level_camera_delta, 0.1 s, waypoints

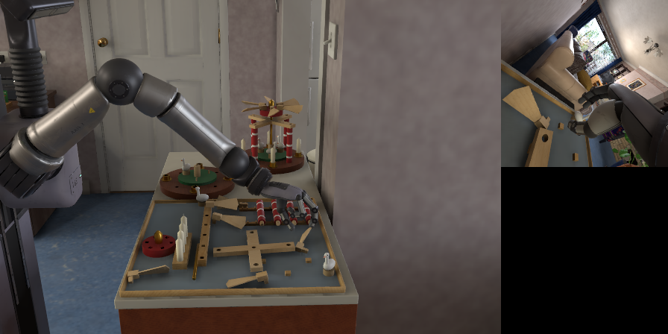R 109 513 1006, 34 93 -17, 88 -37 -29, 34, tips 13 16 104, 20 63 105, 5 63 105, -8 34 56. Base. Camera 598, 0 35 94, 100 1 0

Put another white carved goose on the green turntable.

R543500456486548514501t500500500i500500500m500500500r500500499 B500500500
